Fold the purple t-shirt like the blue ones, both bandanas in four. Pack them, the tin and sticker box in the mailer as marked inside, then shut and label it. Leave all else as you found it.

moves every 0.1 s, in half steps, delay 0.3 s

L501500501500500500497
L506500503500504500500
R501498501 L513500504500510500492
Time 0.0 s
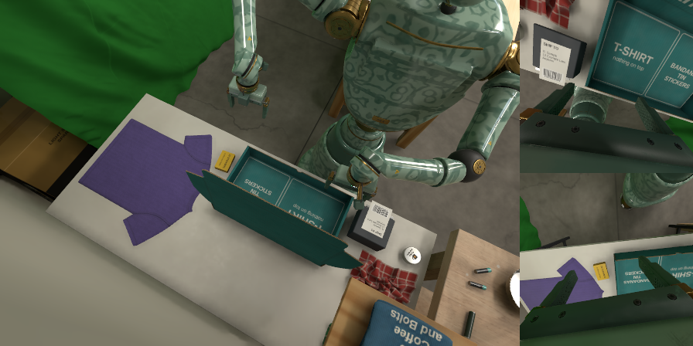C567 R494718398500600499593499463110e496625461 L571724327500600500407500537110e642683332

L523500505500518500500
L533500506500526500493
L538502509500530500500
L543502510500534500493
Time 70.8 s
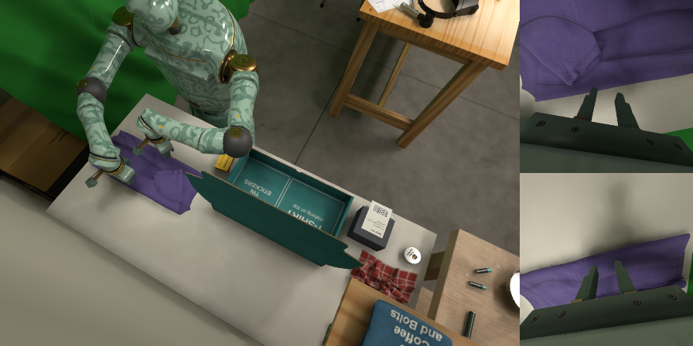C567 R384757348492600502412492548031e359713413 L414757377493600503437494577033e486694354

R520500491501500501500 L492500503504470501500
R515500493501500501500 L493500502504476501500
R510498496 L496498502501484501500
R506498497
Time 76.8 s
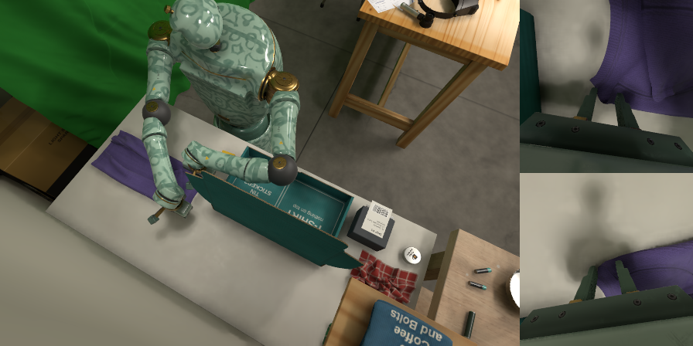C567 R431771324493600504412492547034e417713392 L448772358492600504412492547033e519700335

R497504503
R496504502500500500497 L499504501501500499497
R497504503 L497504503
R497504503500500500496 L497504503500500500496
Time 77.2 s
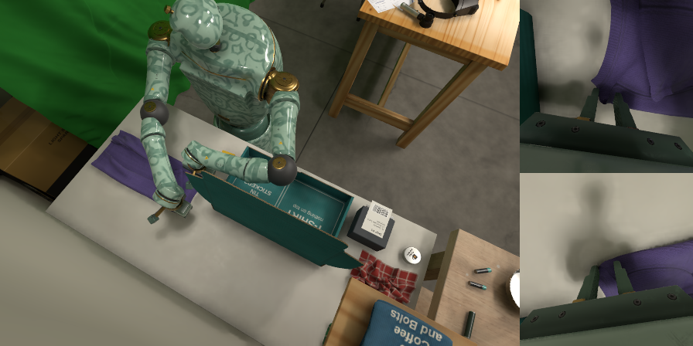C567 R431771324492600504412492547027e415713392 L447772358492600504412491547027e519700335

R496504502 L496504502
R496506502500500500496 L499504501500500500497
L497504503
R494504503501500499496 L497504503501500499496
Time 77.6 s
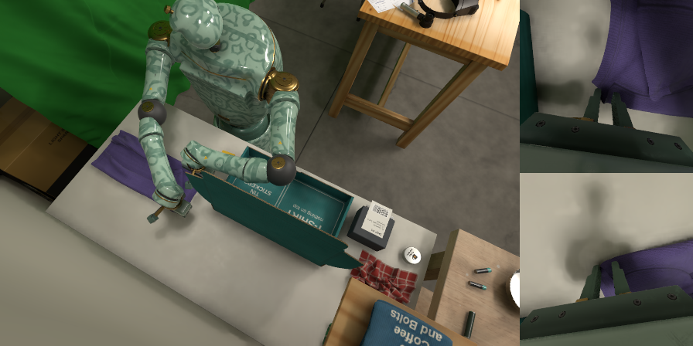C567 R430771324492600504412491547021e413713392 L447772358492600504412491547020e518700335

hold
R496506502500500500497 L499504501499500499496
R497506503 L497504503
R497504503500500500497 L497504503500500500497
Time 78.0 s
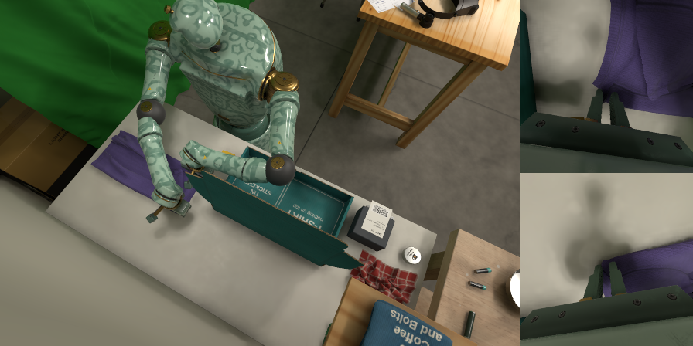C567 R429771325492600504412491547014e412713392 L446772359492600505412491547014e518700335

R496504502
R496506502500500500497 L499506501
R494506503 L497504503
R494506503 L496504502
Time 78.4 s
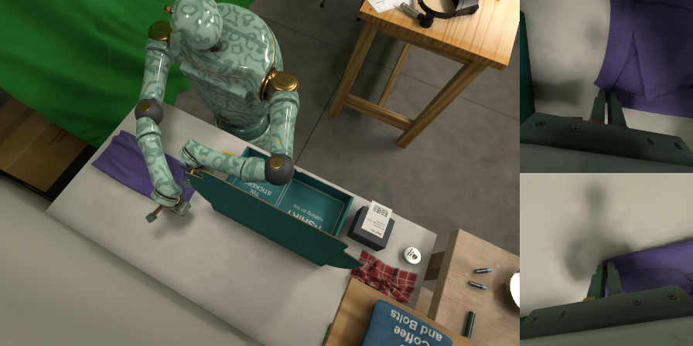C567 R429771325492600504412491547007e411713392 L445772359492600504412491547007e517700335

R494504503 L496504502
L497504503
R497504500500500500490
hold
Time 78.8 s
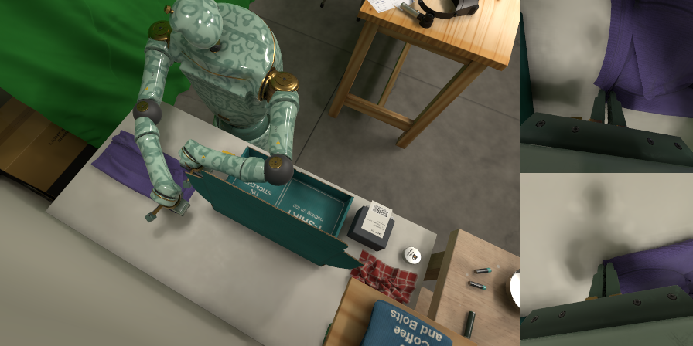C567 R428771325492600504412491547003e409713392 L445772359492600504412491547007e516700335

hold
hold
R497498500501502499500 L500498503
R496490502 L500490503500502497500
R494480503499500499500 L497478503
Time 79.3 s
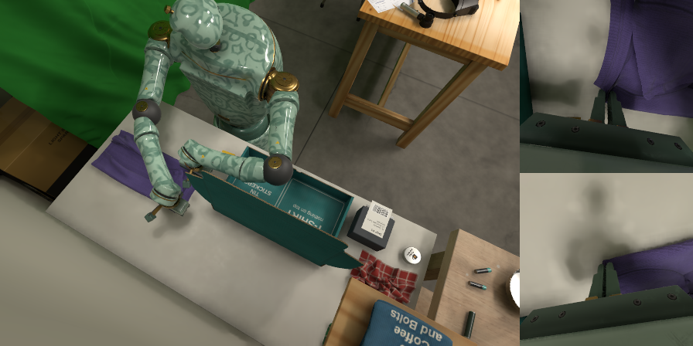C567 R428771325492600504412491547002e409713392 L444772359492600504412491547007e516700335

R492468503499500499500 L493468504500500497500
R492462503500500497500 L492462506498500496500
R492464506498500496500 L492462506
R490464507 L489462506499500499500
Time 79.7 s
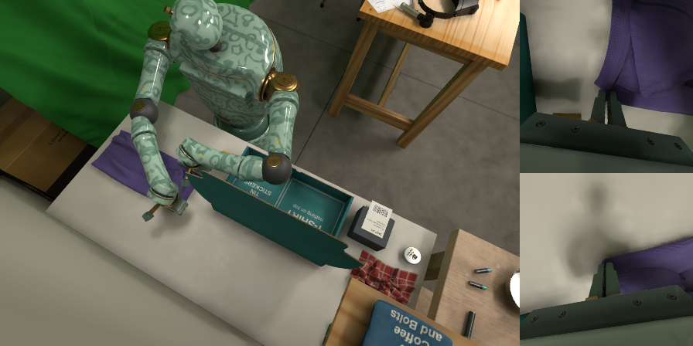C567 R427767326493600504412492547002e406711392 L444768360494600504412493547006e514696335

R487462507498500496500 L487462507498500496500
R486462509 L488462510498500496500
R483462509497500497500 L485464510498500496500
R485466510498500496500 L483466512
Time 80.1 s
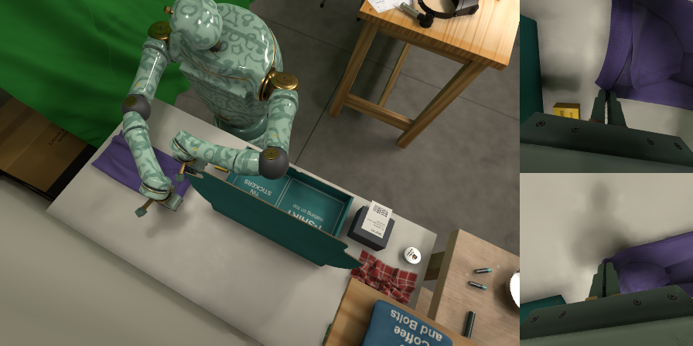C567 R425760327496600503412495547002e402708393 L442760361496600503412495548006e512692337

R482468510498500496500 L482466510498500496500
R482468510498500496500 L480468512
R479470513498500496500 L479470513497500497500
R478472515498500496500 L479472513497500494500
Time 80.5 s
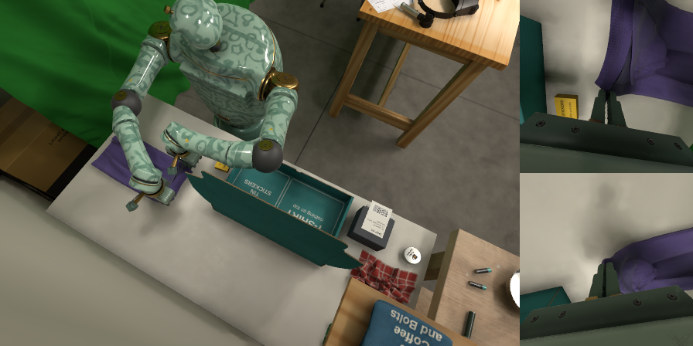C567 R421752329498600501412498548002e395704394 L438752363499600502412498548006e508685339

R476472513498500496500 L476474513497500494500
R476474513497500494500e466482515 L475474515
R478478515 L478478515497500497500
R480484512497500497500 L480482512498500496500
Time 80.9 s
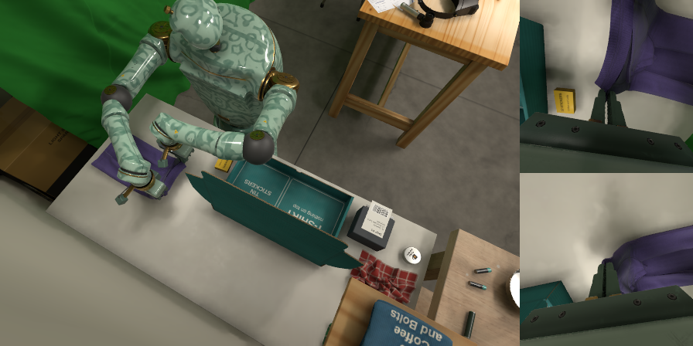C567 R416746331501600500412501548002e388701397 L433746365502600499412502548006e501680342

R486488509 L486488509
hold
hold
hold
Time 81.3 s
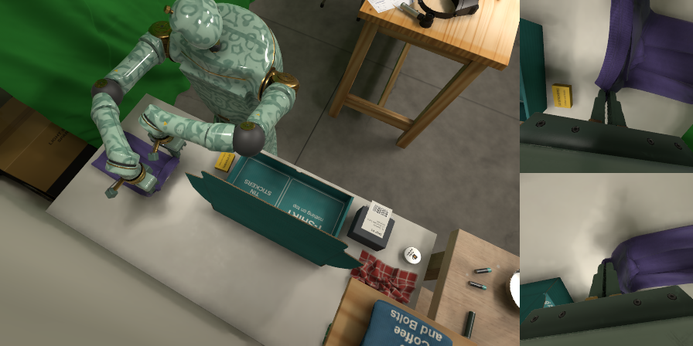C567 R411741334504600498412505547002e380698401 L428742368505600498412505548006e494675347

hold
hold
L500498500499500499500
hold
L500500503 B500496500
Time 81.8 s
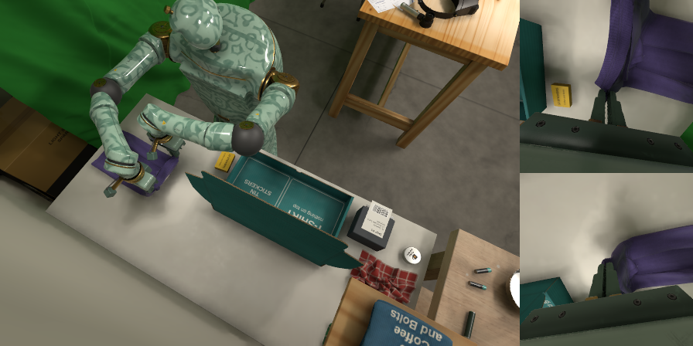C567 R411741334504600498412505547002e380698401 L428742368505600498412505548006e494675347

B500486500
B500473501
B500461501
B501451500
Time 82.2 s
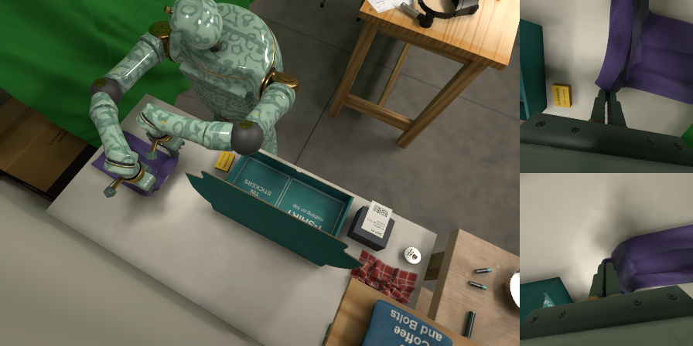C567 R411741334504600498412505547002e379698401 L428741368505600498412506547006e493675348

B501444500
B501441501
R499498501 B500442501
B500447500
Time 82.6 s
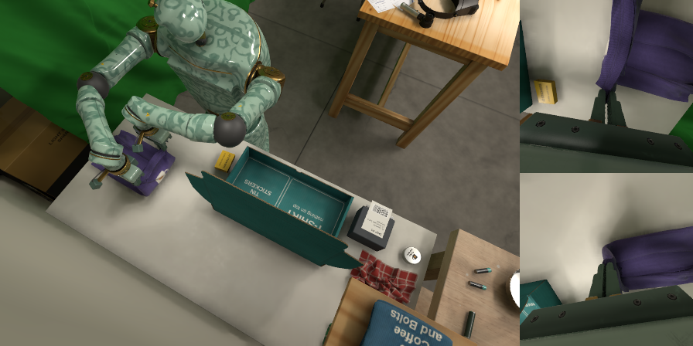C567 R397741342504600498412505547002e365698408 L414742376505600498412506547006e479675355

B500454500
B501463501
B501475501
B500488500
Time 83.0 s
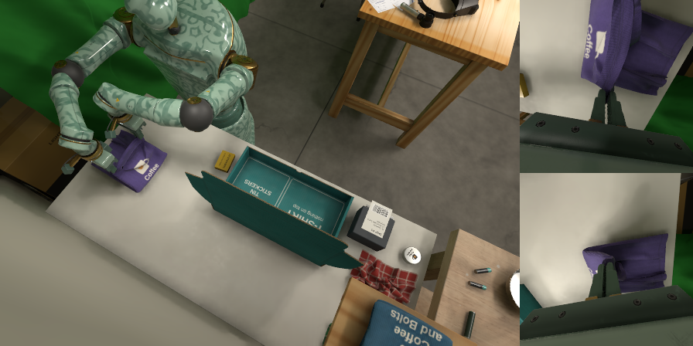C567 R374741353505600498412505547002e343698420 L391742388505600498412506547006e457675367

hold
hold
hold
hold
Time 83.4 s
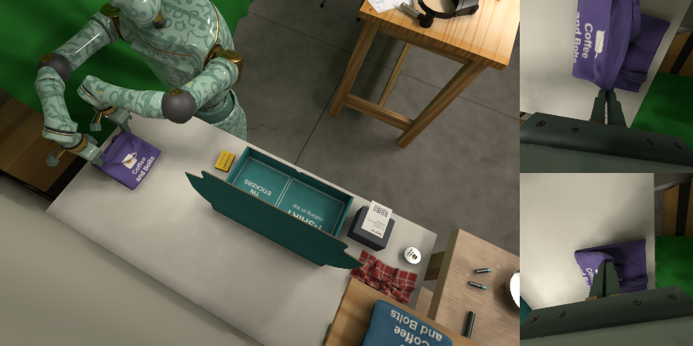C567 R364741358505600498412505547002e332698425 L380742393506600498412506547006e446675372

hold
hold
hold
hold
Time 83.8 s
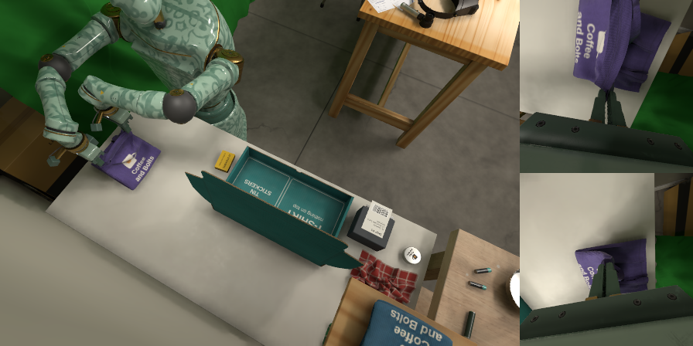C567 R364741358504600498412505547002e333698425 L381742393505600498412506547006e447675372

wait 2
R496502504499500499500 L496502504499500499500
R490506507497500497500 L490506507
R483512512497500494500 L483510512498500496500
R479516516497500494500 L481514515496500493500
R478520517496500493500 L478520517496500493500
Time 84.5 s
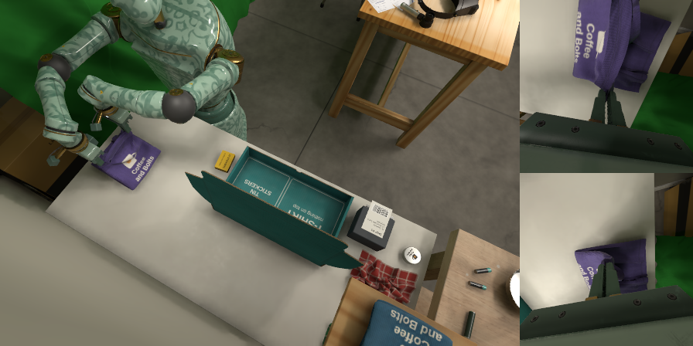C567 R364742359505600497412506547002e332699425 L380742393506600497412507547006e446675372

R478522517496500490500 L476522516496500493500
R479524516497500492500 L478522515496500493500
R479526513496500493500 L479524516496500493500
R482528513496500493500 L482526513497500494500
